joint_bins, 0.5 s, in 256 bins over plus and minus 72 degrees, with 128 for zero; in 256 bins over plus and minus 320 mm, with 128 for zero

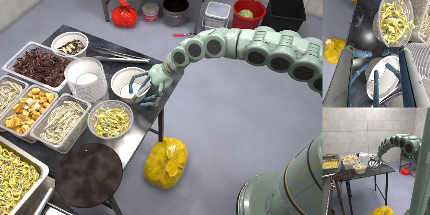R joints -40 22 -4 10 24 15 24, 501 604 64, 17 53 -83, 95 12 28, 56, tips 0 -31 191, 32 -10 191, 21 29 191, -21 28 191, -29 -10 192. Torso joints 23. Camera -115 715 905, 53 -18 -83, -31 -95 1

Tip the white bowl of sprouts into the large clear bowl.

128 120 128 132 129 131 129 166 128 117 128 139 125 128 134 137 128 121 137 128 117 125 128 128
